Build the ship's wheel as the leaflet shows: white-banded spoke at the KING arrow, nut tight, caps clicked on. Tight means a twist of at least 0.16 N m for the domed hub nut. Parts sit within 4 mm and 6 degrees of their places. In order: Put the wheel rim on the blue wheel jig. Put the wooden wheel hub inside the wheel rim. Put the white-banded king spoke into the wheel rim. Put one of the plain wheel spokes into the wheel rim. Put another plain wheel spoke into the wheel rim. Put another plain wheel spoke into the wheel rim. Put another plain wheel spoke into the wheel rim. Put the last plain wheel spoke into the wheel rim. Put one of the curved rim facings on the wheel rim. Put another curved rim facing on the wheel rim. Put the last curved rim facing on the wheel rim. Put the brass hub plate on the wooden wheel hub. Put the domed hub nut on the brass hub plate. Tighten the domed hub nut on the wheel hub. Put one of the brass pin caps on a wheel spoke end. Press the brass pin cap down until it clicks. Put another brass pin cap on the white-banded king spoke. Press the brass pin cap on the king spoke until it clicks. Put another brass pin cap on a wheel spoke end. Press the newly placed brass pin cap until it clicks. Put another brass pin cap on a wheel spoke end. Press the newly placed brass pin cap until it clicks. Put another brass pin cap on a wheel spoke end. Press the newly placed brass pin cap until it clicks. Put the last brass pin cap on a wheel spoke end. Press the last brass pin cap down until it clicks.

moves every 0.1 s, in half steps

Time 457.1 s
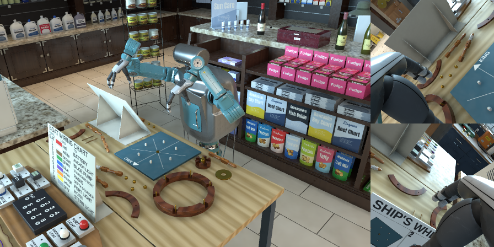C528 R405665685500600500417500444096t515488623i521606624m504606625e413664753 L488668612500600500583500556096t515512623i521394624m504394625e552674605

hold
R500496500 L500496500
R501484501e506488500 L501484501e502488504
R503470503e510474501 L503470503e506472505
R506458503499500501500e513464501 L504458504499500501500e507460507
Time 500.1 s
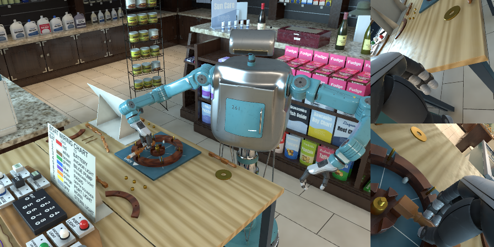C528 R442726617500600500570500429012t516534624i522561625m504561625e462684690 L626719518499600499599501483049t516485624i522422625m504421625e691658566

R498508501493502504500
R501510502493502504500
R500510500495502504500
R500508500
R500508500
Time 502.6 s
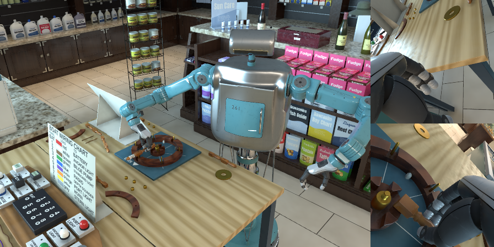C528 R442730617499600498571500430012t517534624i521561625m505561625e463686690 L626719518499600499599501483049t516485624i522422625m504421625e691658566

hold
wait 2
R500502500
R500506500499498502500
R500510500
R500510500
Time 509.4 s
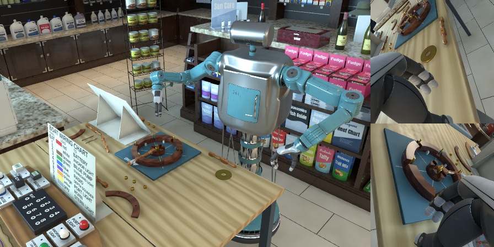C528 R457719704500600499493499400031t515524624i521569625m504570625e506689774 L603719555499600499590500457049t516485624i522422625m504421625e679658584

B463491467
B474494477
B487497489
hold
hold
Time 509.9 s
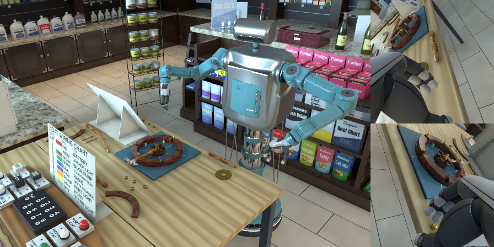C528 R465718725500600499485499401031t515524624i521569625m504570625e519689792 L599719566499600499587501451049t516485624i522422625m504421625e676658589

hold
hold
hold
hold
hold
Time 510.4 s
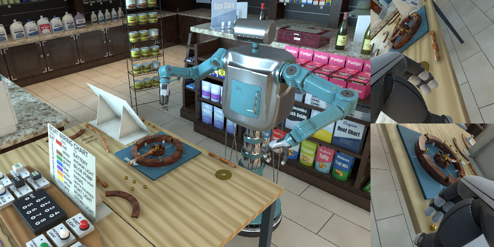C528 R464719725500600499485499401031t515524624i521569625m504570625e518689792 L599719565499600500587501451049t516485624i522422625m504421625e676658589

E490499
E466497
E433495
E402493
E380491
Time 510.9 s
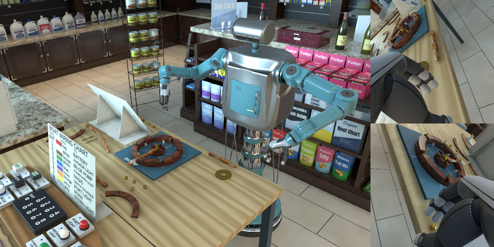C528 R464719725500600499485499401031t515524624i521569625m504570625e518689792 L599719566499600500587501451049t516485624i522422625m504421625e676658589

E374490
E384491
E410493
E445496
hold
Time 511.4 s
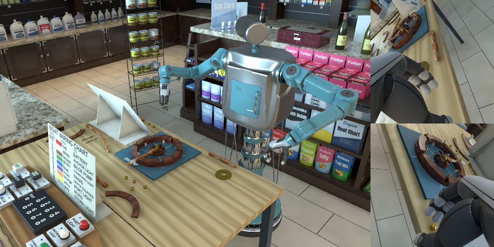C528 R464719725500600499485499401031t515524624i521569625m504570625e518689792 L599719566499600500587501451049t516485624i522422625m504421625e676658589

hold
hold
hold
hold
hold
R481500506500508500500
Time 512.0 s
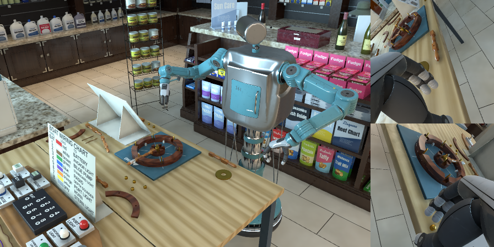C528 R464719725500600499485499401031t515524624i521569625m504570625e518689792 L599719566499600500587501451049t516485624i522422625m504421625e676658589

R457500511500516500500
R432500519500526500500
R415500523500534500500
R409500524502536500500
R407500526502536500500
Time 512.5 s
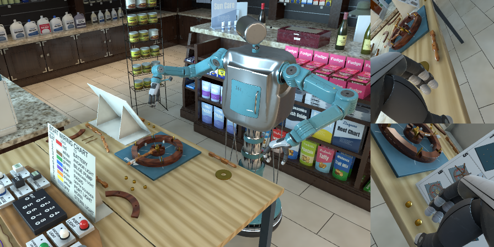C528 R447719730501600499462500407031t515524624i521569625m504570625e512687789 L599719566499600500587501451049t516485624i522422625m504421625e676658589

R405500526500538502500
R405502526500538502500
R407510526502538502500
R411520525502536502500
R432542517500526502500
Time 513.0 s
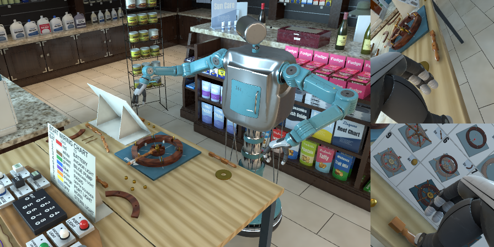C528 R420722737500600500432500427031t515524624i521569625m504570625e501681784 L599719566499600500587501451049t516485624i522422625m504421625e676658589

R459558510500516502500
R481554504
R494538501
R500520500
hold
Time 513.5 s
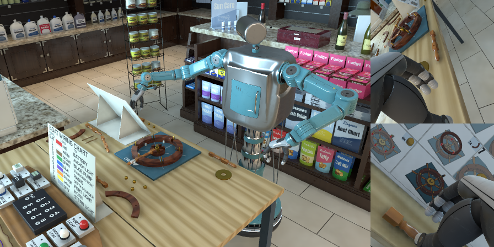C528 R416732738500600500429500430031t515524624i521569625m504570625e499684779 L599719566499600500587501451049t516485624i522422625m504421625e676658589

hold
hold
hold
R498518498500502500500
R496536496
R496544496
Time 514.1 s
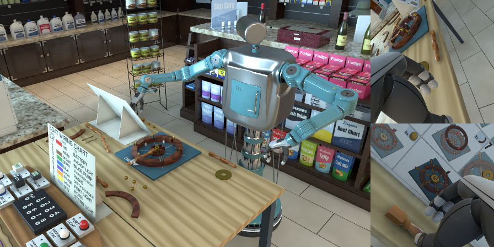C528 R416737738500600500428500431031t515524624i521569625m504570625e500686778 L599719566499600500587501451049t516485624i522422625m504421625e676658589

R498542498
R500536498
R500528500
R500516500
hold
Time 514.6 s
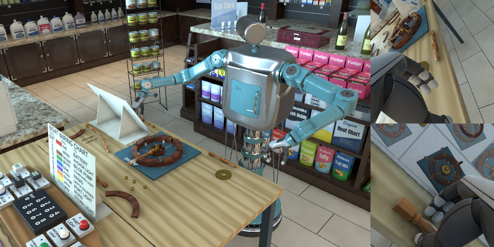C528 R416744737500600500428500431031t515524624i521569625m504570625e500689775 L599719566499600500587501451049t516485624i522422625m504421625e676658589

R500500500
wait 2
Rt500505500i500495500m500496500
hold
Rt500505500i500495500m500496500
Rt500504500i500495500m500496500
Rt500504500i500495500m500496500
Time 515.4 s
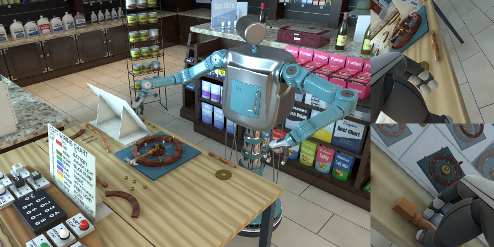C528 R416744737500600500428500431020t515530624i521563625m504565625e500689775 L599719566499600500587501451049t516485624i522422625m504421625e676658589

Rt500504500i500495500m500496500
Rt500504500i500495500m500496500
Rt500499500i500499500m500496500
Rm500495500
Rt500505499i500496499m500500499
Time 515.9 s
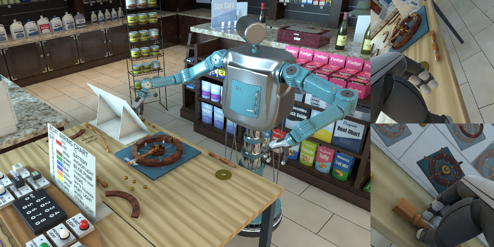C528 R416744737500600500428500431014t515530625i521559626m504559625e500689775 L599719566499600500587501451049t516485624i522422625m504421625e676658589

Rt501511497i499494498m500500499
hold
hold
R500480500i500494498m500498499
R500454500i500493498
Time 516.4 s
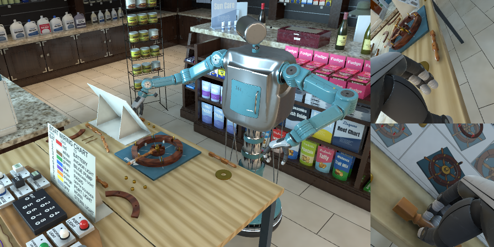C528 R416744737500600500428500431012t515533624i521559626m504560625e500689776 L599719566499600500587501451049t516485624i522422625m504421625e676658589

R500424496
R507406491500502498500
R521408470500506498500
R538426448500510500500t501509497
R552456427500512500500t501510497i499492497m501497499
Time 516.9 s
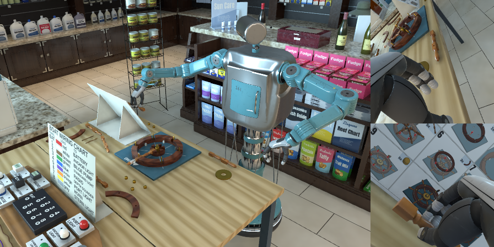C528 R420722731500600500425500434012t515533624i521559626m504560625e500682782 L599719566499600500587501451049t516485624i522422625m504421625e676658589

R561480416500514500500
R564496410500516498500
R564498410498516498500m500497499
R562498408498516500500
R558500408498516500500
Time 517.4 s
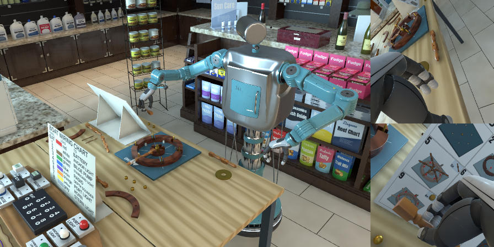C528 R435719711500600500418500443011t515533624i521558625m504560625e500686778 L599719566499600500587501451049t516485624i522422625m504421625e676658589

R551502403498516500500
R541502398500516500500
R529500395500516498500
R522498392500516500500
R518500391498516500500
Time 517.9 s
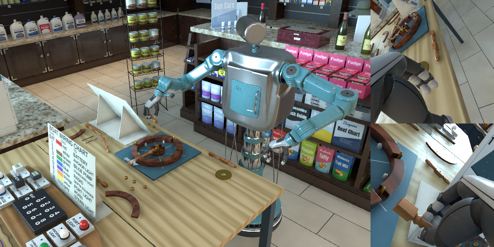C528 R446719684501600500410501457011t515533624i521558625m504560625e494695755 L599719566499600499587500451049t516485624i522422625m504421625e676658589

R516500389498516500500
R514500391500516500500
R513502393500514502500
R512514405500512502500
R510526423500510500500
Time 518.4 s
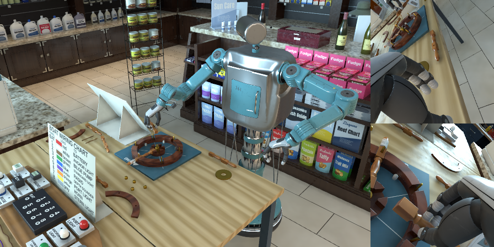C528 R450720653500600500404500471011t515533624i521558625m504560625e495698726 L599719565499600499587500451049t516485624i522422625m504421625e676658589

R507532456500506500500
R501530486
R500520500
hold
hold
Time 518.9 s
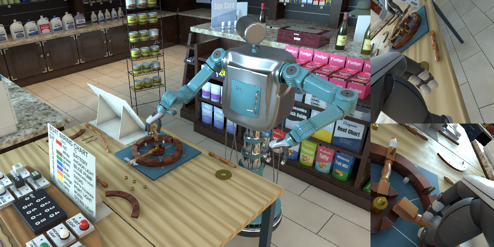C528 R451726647500600500404500474011t515533624i521558625m504560625e497699721 L599719566499600500587501451049t516485624i522422625m504421625e676658589

hold
R500500502500502500500
hold
R500500500
R500500498502500504500
R502498498503502510500
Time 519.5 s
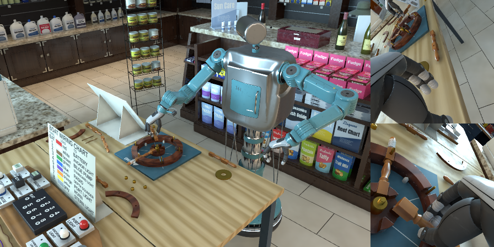C528 R451726647499600500403499474011t515533624i521558625m504560625e497699721 L599719566499600500587501451049t516485624i522422625m504421625e676658589

R502498498505504513500
R502498498505504513500
R502498498503504510500
hold
R500500500
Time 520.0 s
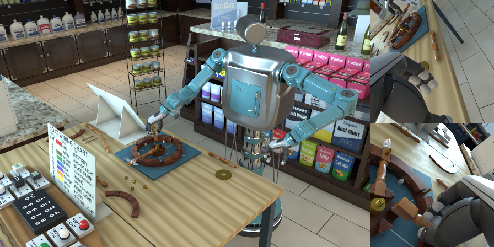C528 R451726647490599503403491477011t515533624i521558625m504560625e498700720 L599719566499600500587501451049t516485624i522422625m504421625e676658589

hold
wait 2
R500504500500500496500
R498508500501498494500
R498510500501498494500
R498510500501500494500
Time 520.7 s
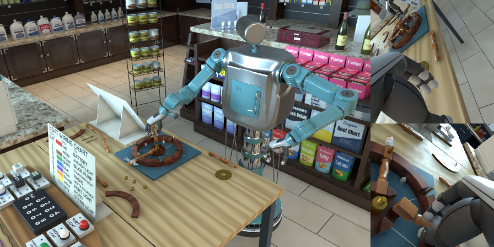C528 R451727647493600503403494477011t515533624i521558625m504560625e498699720 L599719566499600500587501451049t516485624i522422625m504421625e676658589

R500508498
R500508498
R500510500
R500510500
hold
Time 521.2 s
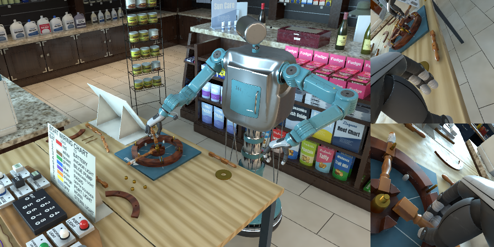C528 R451729647495600504403496477011t515533624i521558625m504560625e498700719 L599719566499600500587501451049t516485624i522422625m504421625e676658589

hold
hold
R502502502t502510498
R502506502500498502500
R500510502
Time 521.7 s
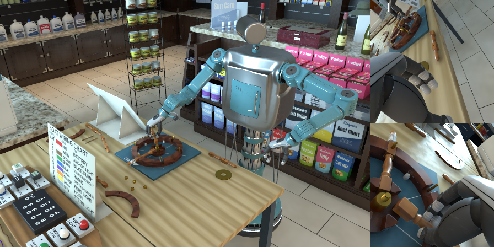C528 R451730647495600504403496476011t515533625i521558625m504560625e498700720 L599719566499600500587501451049t516485624i522422625m504421625e676658589

R500512500
R500512500500500502500
R500512500
R500508500
hold
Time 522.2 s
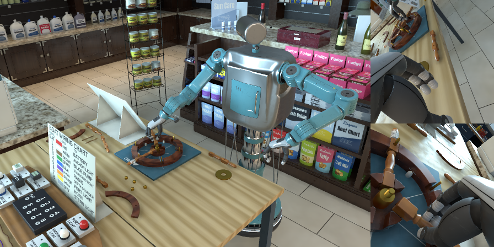C528 R451733647493600504403494476011t515533625i521558625m504560625e499701720 L599719566499600500587501451049t516485624i522422625m504421625e676658589

hold
hold
R500500500500500496500
R498502500503500492500
R498504500503500492500
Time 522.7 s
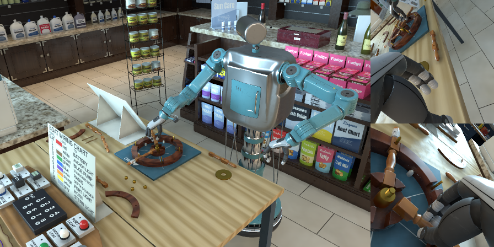C528 R451733647496600504403497476011t515533625i521558625m504560625e499701720 L599719566499600500587501451049t516485624i522422625m504421625e676658589

R498508500
R500512500500500498500
R500512500
R500512500
R500512500
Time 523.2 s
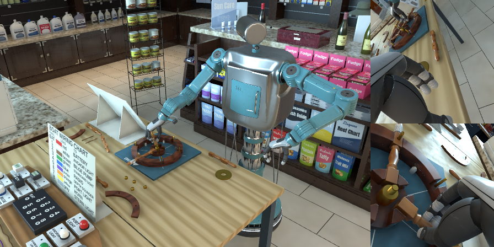C528 R451736647498600505403499476011t515533625i521558625m504560625e499701719 L599719566499600500587501451049t516485624i522422625m504421625e676658589

R500508500
R500504500
hold
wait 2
Rt501505499i500496499m500499500
R500498500t500499500i500499500m500499500
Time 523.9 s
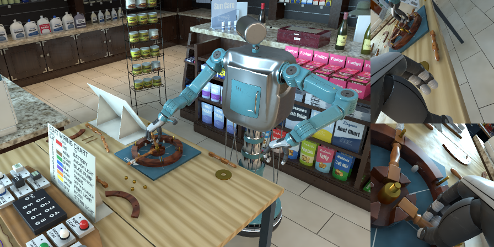C528 R451737647498600505403499476012t515533625i521558625m504560625e500701719 L599719566499600500587501451049t516485624i522422625m504421625e676658589

Ri500501500m500501500
Rt500499500i500502500m500502500
Rt500498500i500502500m500503500
Rt500497500i500503500m500503500
Rt500493500i500509500m500508500
hold
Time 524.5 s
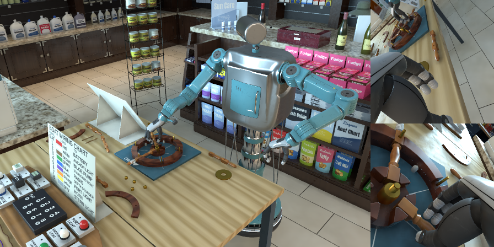C528 R451737647498600505403499476025t515526625i521566626m504567625e500701719 L599719566499600500587501451049t516485624i522422625m504421625e676658589

hold
Rt500498499
hold
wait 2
R500498500
R500486500
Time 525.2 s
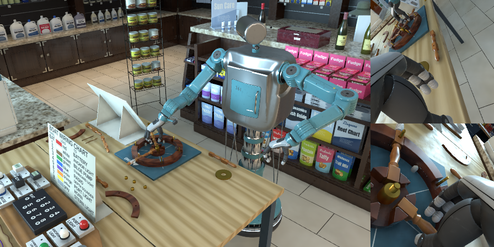C528 R451737647498600505403499476032t515523624i521569626m504570625e500701719 L599719566499600500587501451049t516485624i522422625m504421625e676658589

R500464500
R509438493500498500500e483480494
R524418482500496500500
R546424467500492498500
R572452449498486498500
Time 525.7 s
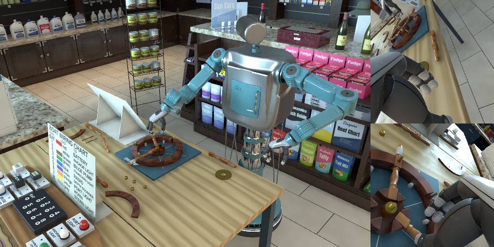C528 R458720642498600504404500472032t515523624i521570626m504570625e497697716 L599719566499600500587501451049t516485624i522422625m504421625e676658589

R587480437498482500500
R594494434500482500500
R594498434500482498500e527500453
R595500436498482498500e516490460
R599500442498482498500e518492464
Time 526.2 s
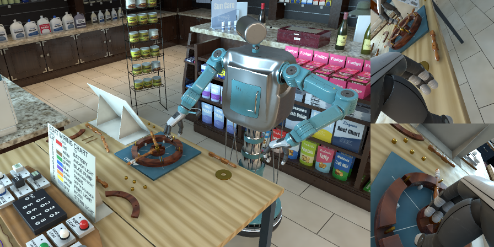C528 R483719625498600503410500456032t515523624i521570626m504570625e503697704 L599719566499600500587501451049t516485624i522422625m504421625e676658589

R602500451498482498500e528500463
R609500461498482498500
R611500474498482498500
R613500482498482498500
R612500488498482498500
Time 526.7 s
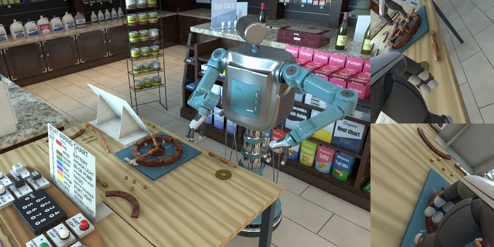C528 R512718617499600501419500442032t515523624i521570626m504570625e513699696 L599719566499600500587501451049t516485624i522422625m504421625e676658589

R614504488498480498500e536510480
R614510490498482498500e522496478
R598526490498484500500e508488483
R569550493500488500500e503496494
R539560496500494498500e498502502
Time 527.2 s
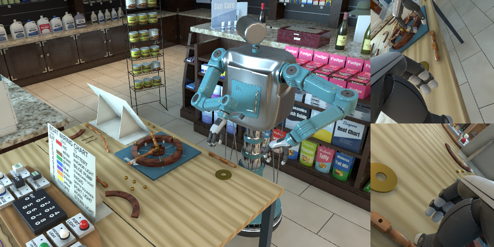C528 R536726614499600500427499431032t515523624i521570626m504570625e518699692 L599719566499600500587501451049t516485624i522422625m504421625e676658589

R516550500e493502507
R502530500
hold
R500504500
R500500500
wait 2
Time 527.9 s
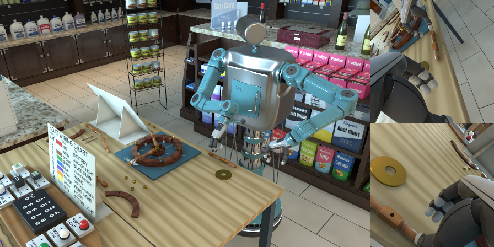C528 R537732614500600500428500431032t515523624i521570626m504570625e517700693 L599719566499600500587501451049t516485624i522422625m504421625e676658589

hold
R498518500
R498536500500498500500
R498546500
R500544500
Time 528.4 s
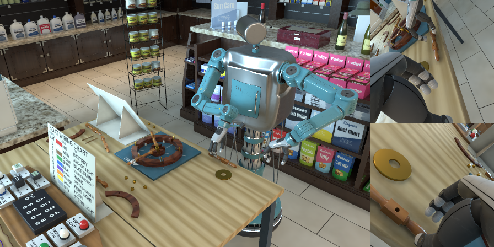C528 R537739614500600500428500430032t515523624i521570626m504570625e518701695 L599719566499600500587501451049t516485624i522422625m504421625e676658589

R500538500
R500530502
R500518502
R500506500
hold
hold
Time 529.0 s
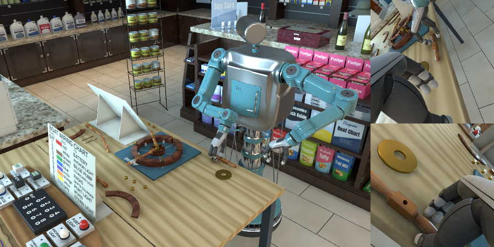C528 R537744614500600500428500430032t515523624i521570626m504570625e519703696 L599719566499600500587501451049t516485624i522422625m504421625e676658589

hold
hold
R500498498
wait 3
Rt500505500i500494499m500495500
hold
Ri500495500m500495500
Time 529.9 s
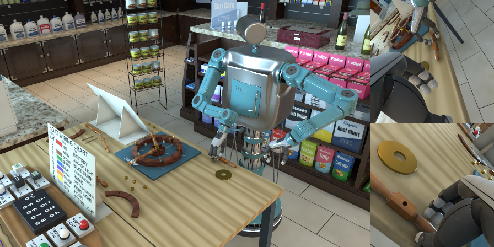C528 R537744614500600500428500430024t515527624i521565625m504566625e519703696 L599719566499600500587501451049t516485624i522422625m504421625e676658589

Rt500503500i500496500m500495500
Rt500503500i500496500m500495500
Rt500503500i500495500m500495500
Rt500504500i500496500m500495500
Rt500504500i500496500m500495500
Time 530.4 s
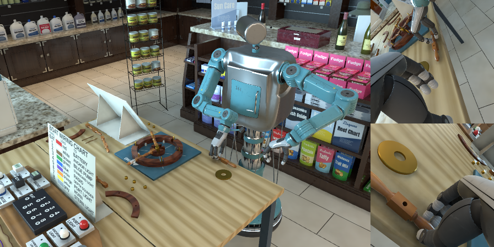C528 R537744614500600500428500430014t515531624i521559625m504559625e519703696 L599719566499600500587501451049t516485624i522422625m504421625e676658589

Rt500500499i500499500m500499500
Rt500504499i500497499m500499499
Rt501508498i500495498m500498498
Rt501511497i500494497m500497498
Ri500495498
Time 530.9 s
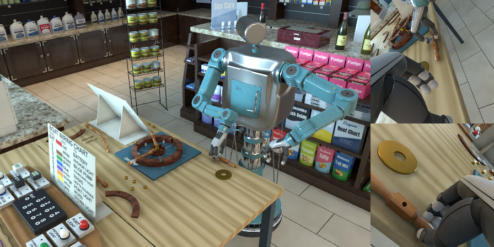C528 R537744614500600500428500430012t515532624i521558625m504558625e519703696 L599719566499600500587501451049t516485624i522422625m504421625e676658589

Ri500494498m500497499
Rm500496499
hold
hold
R500480500
R500454500e489484489
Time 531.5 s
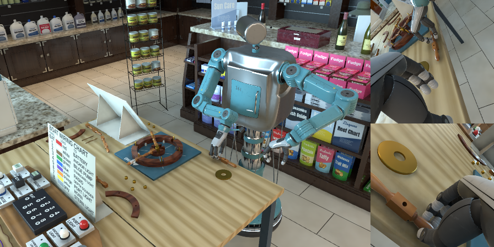C528 R537743614500600500428500430011t515532624i522558625m504558625e519703696 L599719566499600500587501451049t516485624i522422625m504421625e676658589

R496424500500498500500e482476484
R489408505500494500500e473470485
R468410515500478500500
R441424524500460500500
R418454533502446500500
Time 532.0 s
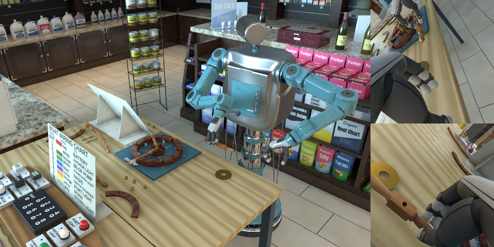C528 R530722617500600499440499420011t515532624i522558625m504558625e508696697 L599719565499600500587501451049t516485624i522422625m504421625e676657589

R407480540502438500500
R403494542502434498500
R401498542500434498500
R399500541500434498500
R401502544500432498500
